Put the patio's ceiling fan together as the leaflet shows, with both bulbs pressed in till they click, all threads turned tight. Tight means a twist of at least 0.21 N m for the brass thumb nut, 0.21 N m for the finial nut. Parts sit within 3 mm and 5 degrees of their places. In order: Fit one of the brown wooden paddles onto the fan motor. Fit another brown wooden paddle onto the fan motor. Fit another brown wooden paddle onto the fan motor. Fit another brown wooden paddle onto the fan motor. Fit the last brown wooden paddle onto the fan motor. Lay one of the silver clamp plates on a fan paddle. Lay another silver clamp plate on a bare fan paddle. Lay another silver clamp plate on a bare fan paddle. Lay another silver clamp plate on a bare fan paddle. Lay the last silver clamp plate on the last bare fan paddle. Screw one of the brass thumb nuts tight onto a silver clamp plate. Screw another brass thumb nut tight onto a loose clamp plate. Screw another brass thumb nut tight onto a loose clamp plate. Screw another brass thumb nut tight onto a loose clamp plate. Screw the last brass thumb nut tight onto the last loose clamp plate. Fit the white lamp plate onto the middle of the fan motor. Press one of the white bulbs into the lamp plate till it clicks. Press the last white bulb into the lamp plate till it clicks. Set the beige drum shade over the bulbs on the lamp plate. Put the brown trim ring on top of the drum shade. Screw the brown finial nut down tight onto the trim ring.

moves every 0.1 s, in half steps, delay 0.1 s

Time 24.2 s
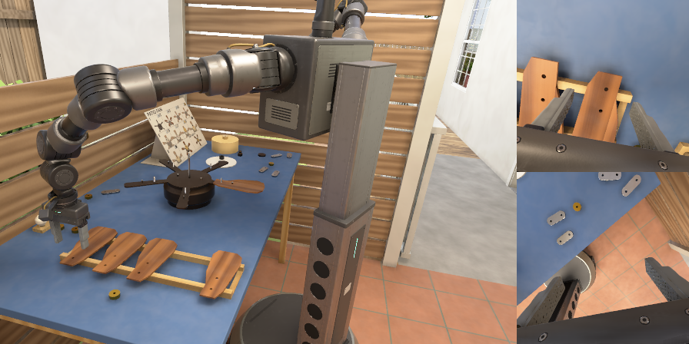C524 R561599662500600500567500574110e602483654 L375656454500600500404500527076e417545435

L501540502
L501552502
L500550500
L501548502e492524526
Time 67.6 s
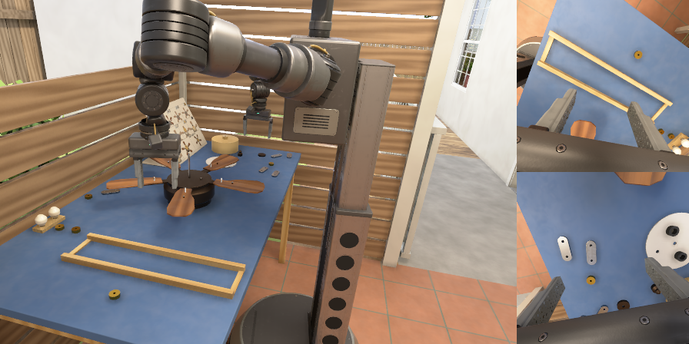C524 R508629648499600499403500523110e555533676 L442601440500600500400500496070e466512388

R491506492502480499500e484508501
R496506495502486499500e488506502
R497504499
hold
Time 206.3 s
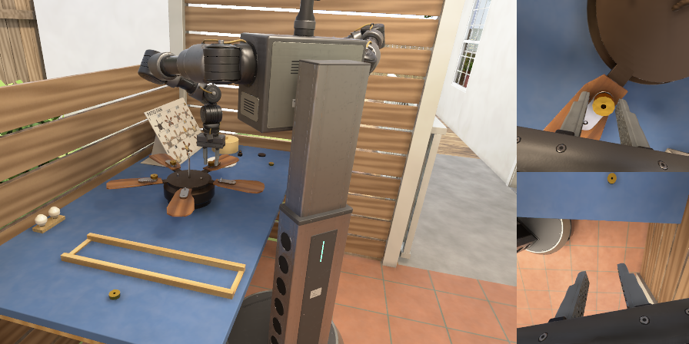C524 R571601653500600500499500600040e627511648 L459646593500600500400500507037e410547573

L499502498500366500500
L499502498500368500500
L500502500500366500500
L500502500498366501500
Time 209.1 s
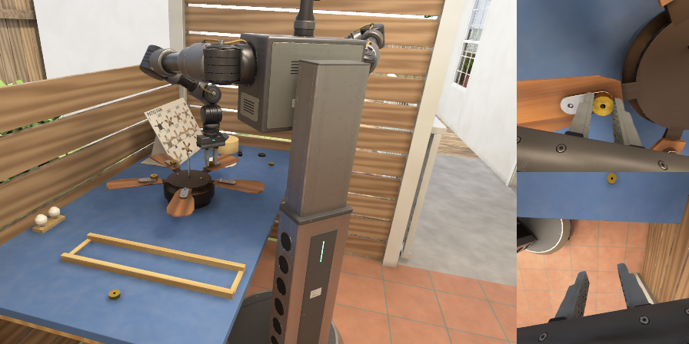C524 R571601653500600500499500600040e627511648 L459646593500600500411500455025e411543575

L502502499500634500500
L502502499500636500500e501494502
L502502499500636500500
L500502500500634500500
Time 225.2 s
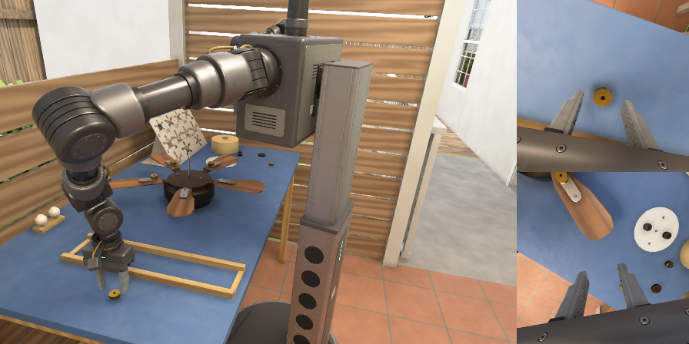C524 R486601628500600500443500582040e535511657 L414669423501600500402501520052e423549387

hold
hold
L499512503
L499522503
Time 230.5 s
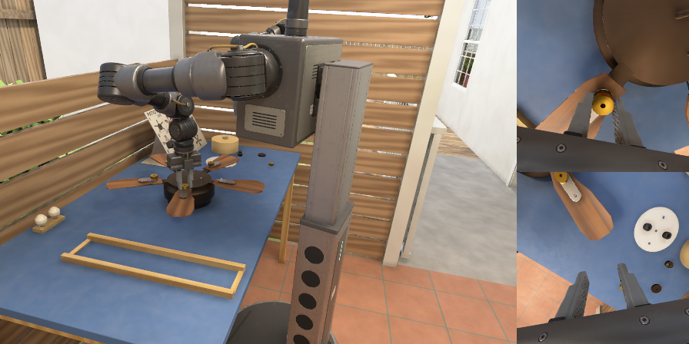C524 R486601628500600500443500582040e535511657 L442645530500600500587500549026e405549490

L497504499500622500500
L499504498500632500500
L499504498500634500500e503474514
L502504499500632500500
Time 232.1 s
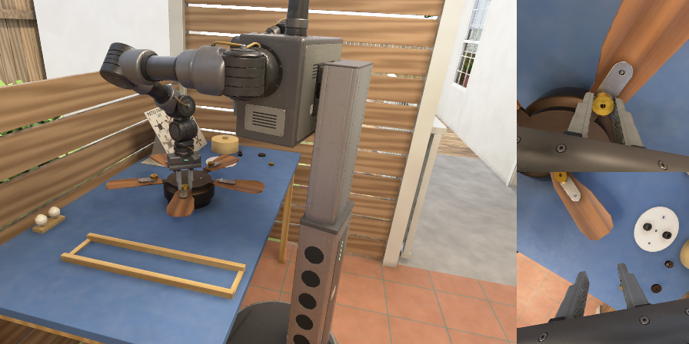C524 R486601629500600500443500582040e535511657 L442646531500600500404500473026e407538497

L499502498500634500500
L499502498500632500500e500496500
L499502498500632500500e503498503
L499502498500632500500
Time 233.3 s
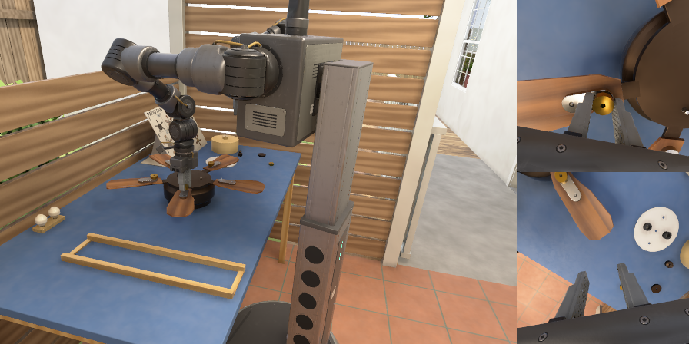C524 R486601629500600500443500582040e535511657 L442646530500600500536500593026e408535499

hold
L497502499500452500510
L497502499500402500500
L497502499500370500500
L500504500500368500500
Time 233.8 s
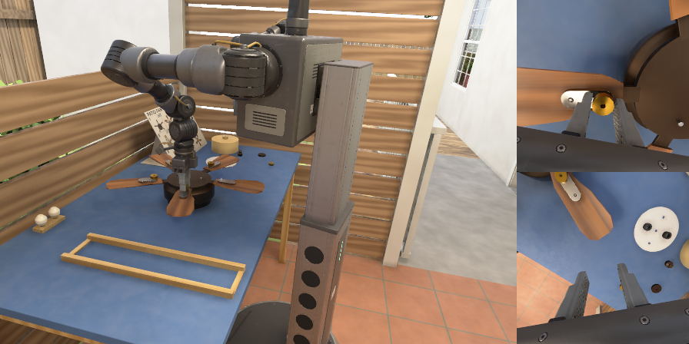C524 R486601629500600500443500582040e535511657 L442646530500600500509500600036e408537498

L502502499500370500500
L502502499500368500500e496518489
L502502499500366500500
L500502500500368500500
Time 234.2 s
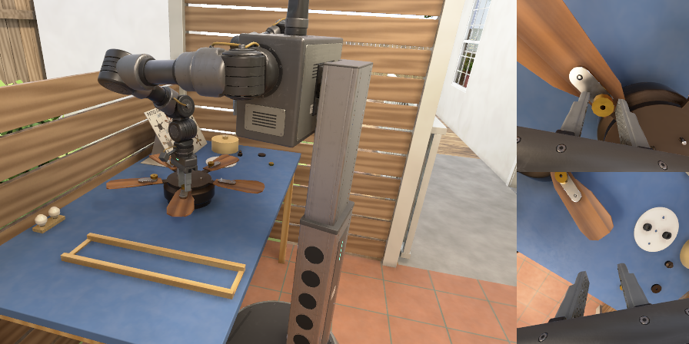C524 R486601628500600500443500582040e535511657 L442646530500600500430500571036e406542494

L500502500500370500500
L500502500499368503500
L502502499500368500500
L500502500500368500500e499518490
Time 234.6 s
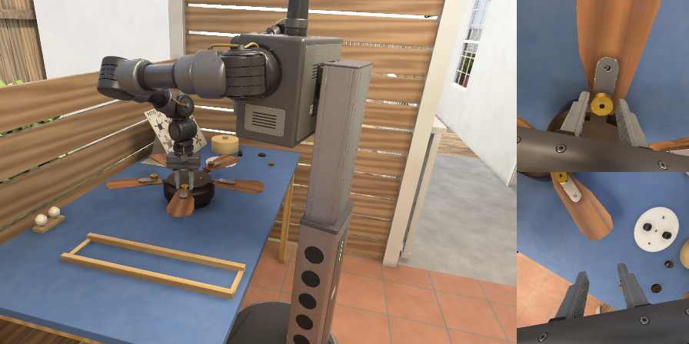C524 R486601628500600500443500582040e535511657 L442646530500600500400500492036e406546492

L500502500500368500500
L500502500498368501500
L500502500500366500500e499514492
L500504500500366500500e501498502
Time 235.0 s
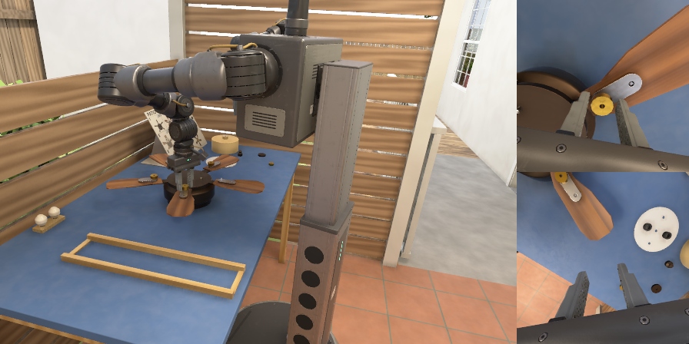C524 R486601628500600500443500582040e535511657 L442646530500600500441500419036e405550490

L500502500501368502500
L500502500500370500500e499502498
L502502499500368500500e501496504
L500502500500368500500
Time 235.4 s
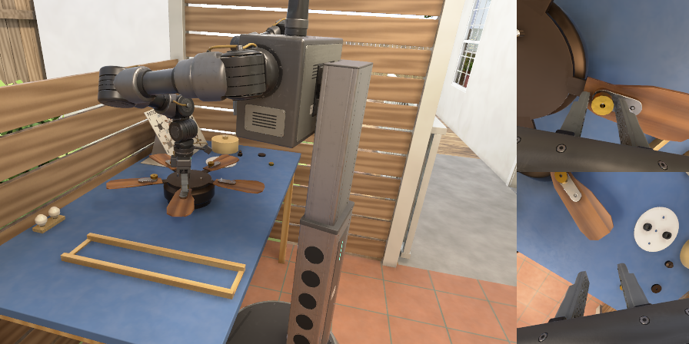C524 R486601628500600500443500582040e535511657 L442646530500600500525500403036e405551489

L500502500500368500500e499502498
L499502498500368500500e501494504
L500502500500368500500e499490504
L500502500500368500500
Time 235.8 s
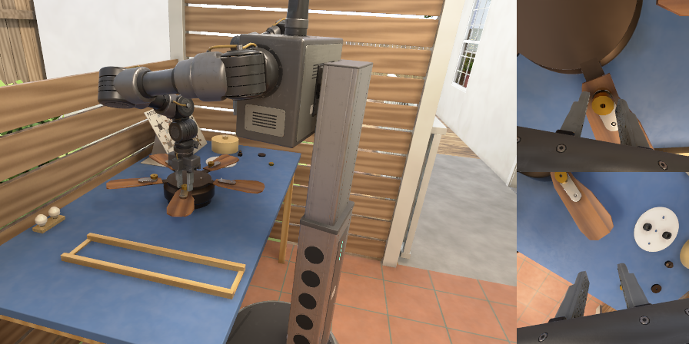C524 R486601628500600500443500582040e535511657 L442646530500600500590500457036e406551489

L500502500500366500500
L500502500500384500479e501508497
L500502500500466500500
L500502500500558500500e499476509
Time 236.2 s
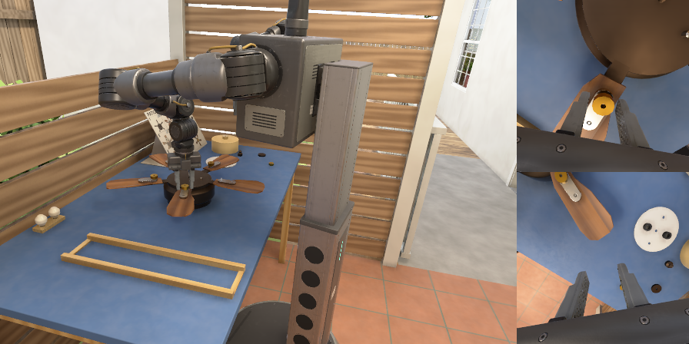C524 R486601628500600500443500582040e535511657 L442646530500600500592500539036e406553489

L499502498500618500500
L499502498500634500500
L499502498500638500500e500470513
L499502498500636500500
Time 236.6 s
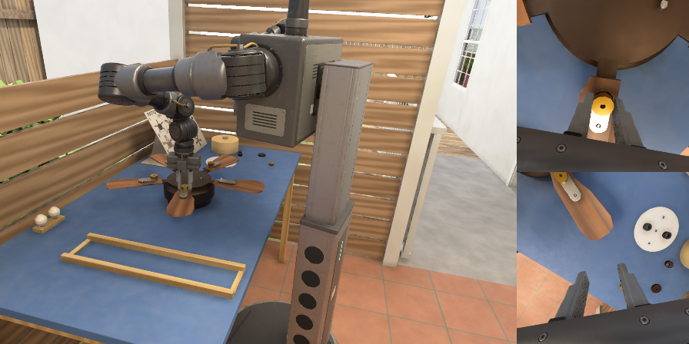C524 R486601629500600500443500582040e535511657 L442646531500600500599500485027e406549490

L499502498500636500500
L499502498500636500500
L499502498500636500500e506474517
L499502498500636500500
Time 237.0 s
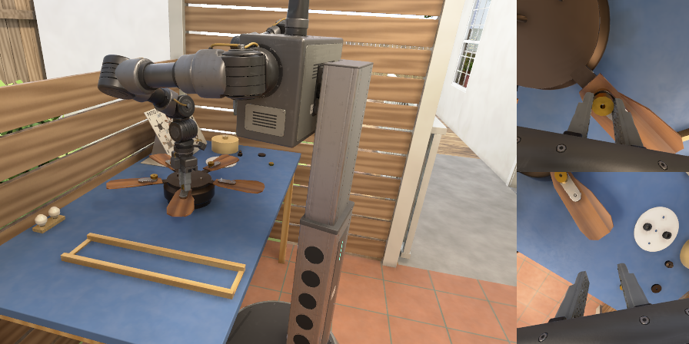C524 R486601629500600500443500582040e535511657 L442646531500600500551500414027e406545493

L499502498500636500500
L499502498500636500500e508474518
L499502498500636500500
L499502498500634500500e502488506
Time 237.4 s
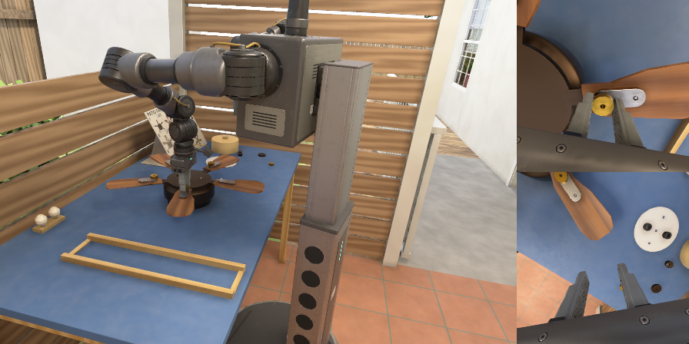C524 R486601629500600500443500582040e535511657 L442646531500600500465500406027e407540496

L499502498500636500500
L499502498500634500500
L499502498500634500500e500500500
L499502498500636500500
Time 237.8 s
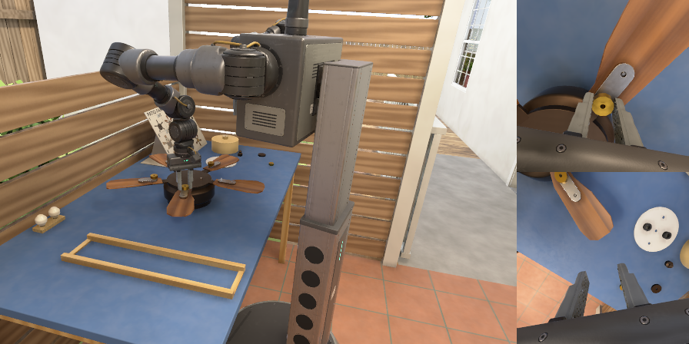C524 R486601629500600500443500582040e535511657 L442646531500600500405500468027e408537498

L499502498500634500500e499506496
L499502498500636500500e499502498
L499502498500636500500
L499502498500636500500e499502498
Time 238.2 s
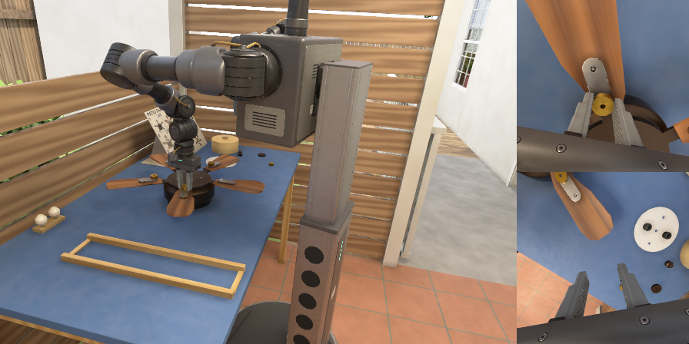C524 R486601629500600500443500582040e535511657 L442646531500600500415500553027e408538497

L499502498500634500500
L499502498500636500500
L499502498500636500500
L499502498500628500500
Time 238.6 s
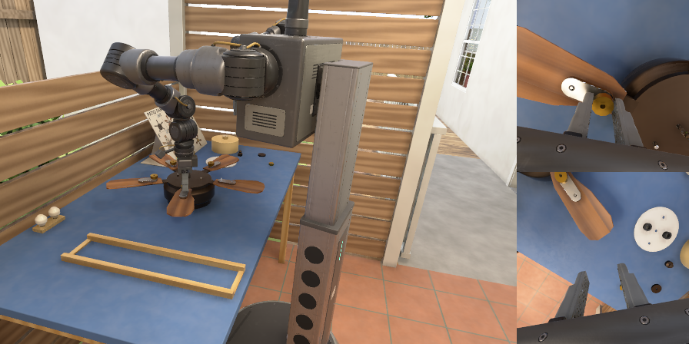C524 R486601629500600500443500582040e535511657 L442646531500600500488500599027e408537498

L499502498500584500500
L499502498500540500500
hold
hold
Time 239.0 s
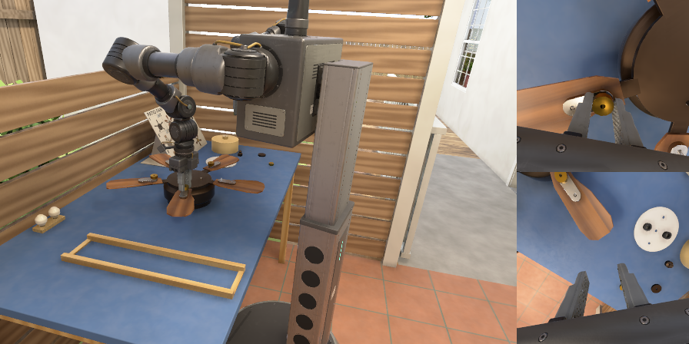C524 R486601629500600500443500582040e535511657 L442646531500600500547500588027e409535500

hold
L499502498500450500510
L499502498500400500500
L499502498500368500500
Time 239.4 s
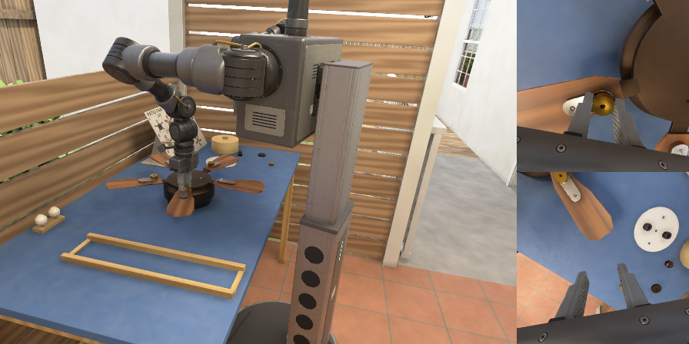C524 R486601629500600500443500582040e535511657 L442646531500600500541500591027e409535500

L500502500500364500500
L500502500500364500500e492520484
L501502502500364500500
L500502500500364500500
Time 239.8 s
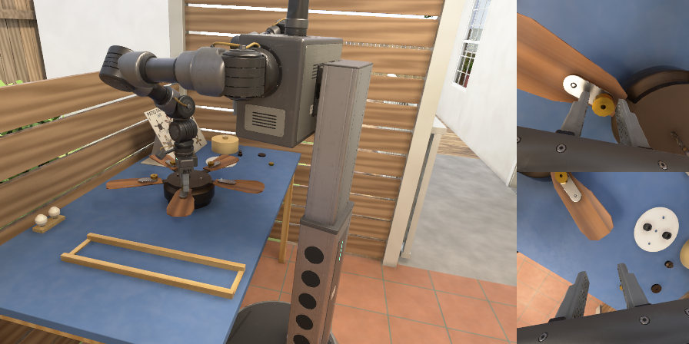C524 R485601628500600500443500582040e535511657 L442646530500600500456500590037e407540496

L500504500500366500500
L500502500501364502500e496518489
L500502500501366502500
L500502500500364500500
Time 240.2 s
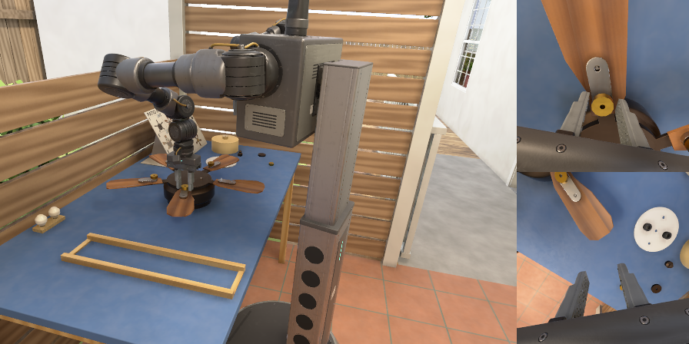C524 R486601628500600500443500582040e535511657 L442646530500600500402500522037e406545493

L502502499500366500500
L500502500500364500500
L500502500500366500500e499516492
L499504498500364500500
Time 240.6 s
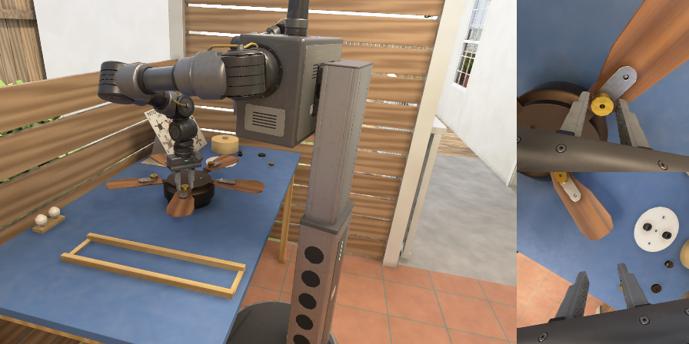C524 R486601628500600500443500582040e535511657 L442646530500600500428500430037e405550490

L500502500500364500500e499502498
L502502499498366501500e501498504
L501500502498364501500
L502502499500366500500e500500500
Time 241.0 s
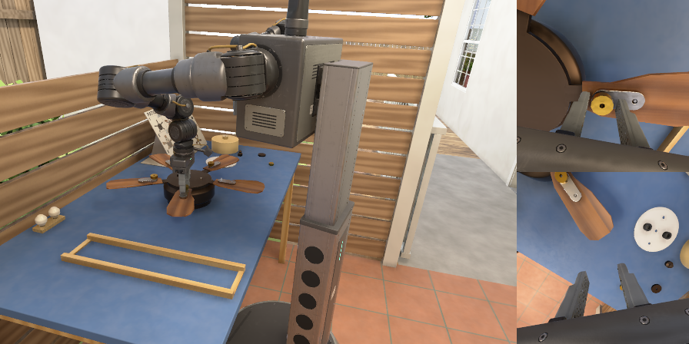C524 R486601628500600500443500582040e535511657 L441646530500600500499500400037e405551490

L499504498500364500500e497494499
L497502499500366500500
L500502500500366500500e499502498
L500502500500366500500e501496504
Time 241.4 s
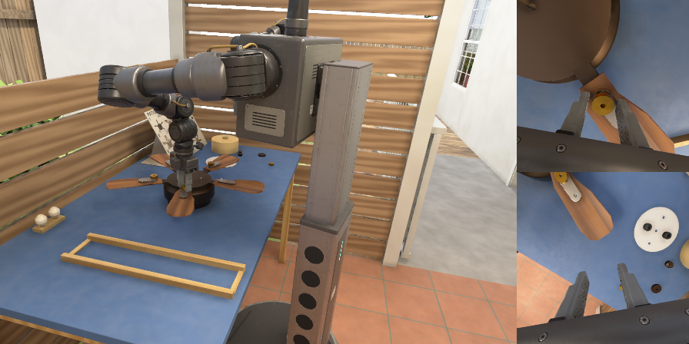C524 R486601628500600500443500582040e535511657 L441646530500600500577500436037e405551489

L501502502500366500500
L500502500500364500500e501510496
L501502497500380500479
L499502498500462500500
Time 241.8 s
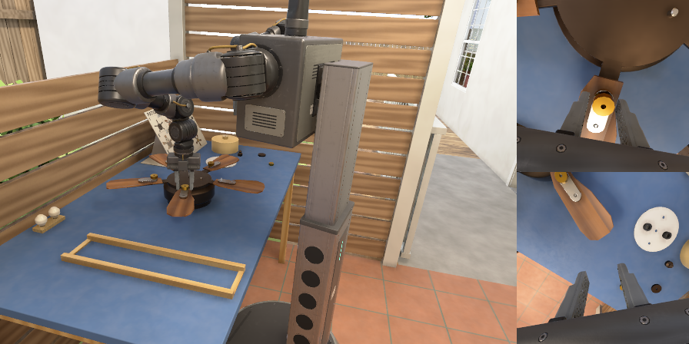C524 R486601629500600500443500582040e535511657 L442646530500600500598500518037e406552489

L499502498500556500500
L501502502500618500500e500476513
L498502501500636500500
L498502501500636500500
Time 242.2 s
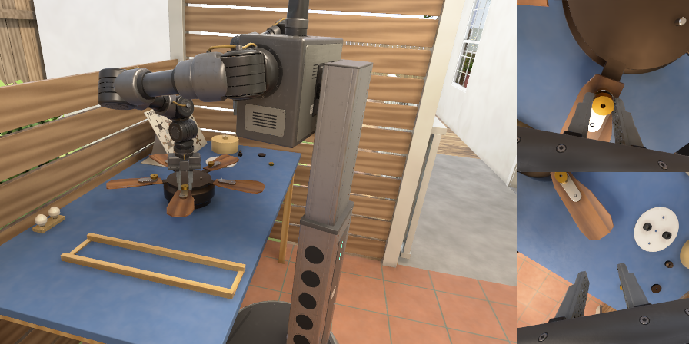C524 R486601628500600500443500582040e535511657 L442646530500600500600500507026e405552489

L500502500500634500500e504474518
L500502500500634500500
L500502500500636500500
L500502500500634500500
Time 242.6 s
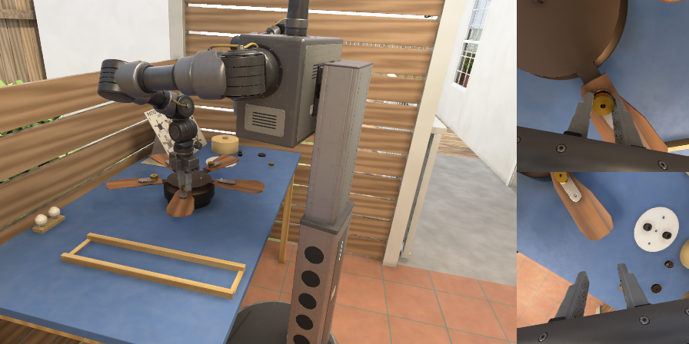C524 R486601628500600500443500582040e535511657 L442646530500600500568500427026e406547492

L500502500500636500500e503470516
L500502500500634500500
L499502498500636500500
L499502498500636500500
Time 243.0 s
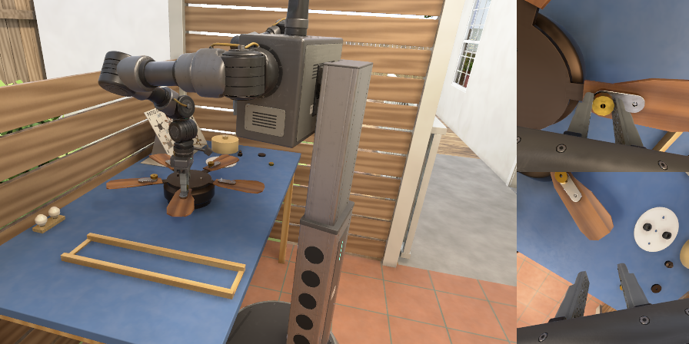C524 R486601628500600500443500582040e535511657 L442646531500600500486500401026e407542495

L499502498500636500500e505472515
L499502498500636500500e503486508
L499502498500636500500
L499502498500634500500e500498500
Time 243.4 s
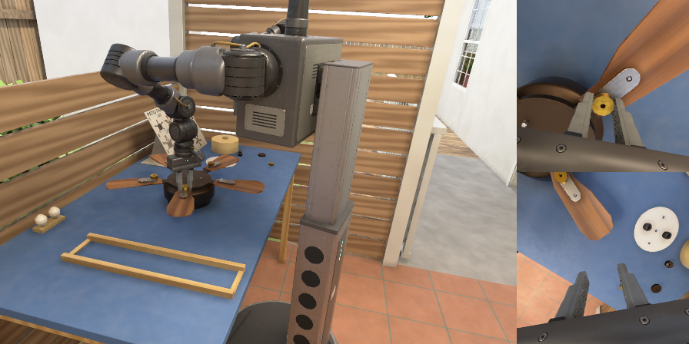C524 R486601629500600500443500582040e535511657 L442646531500600500414500449026e408538497

L499502498500634500500e499502498
L499502498500636500500
L499502498500636500500e499500498
L499502498500636500500e499500498
